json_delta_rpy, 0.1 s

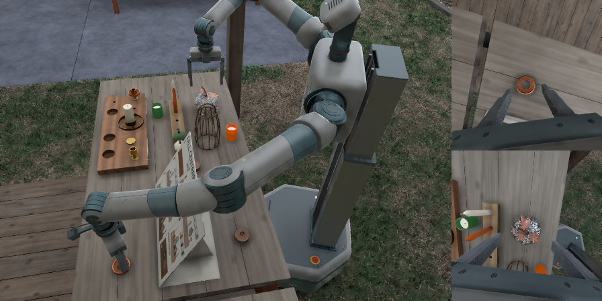R 557 -148 174, 0 0 -100, -95 -31 0, 128. L 633 700 55, -1 -1 -100, 74 -68 0, 76. Base. Camera 206 1177 1065, 13 -71 -70, -98 -20 2

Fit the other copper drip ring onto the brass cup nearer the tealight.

{"left": {"position": {"x": -0.2, "y": -0.2, "z": -2.7}}}
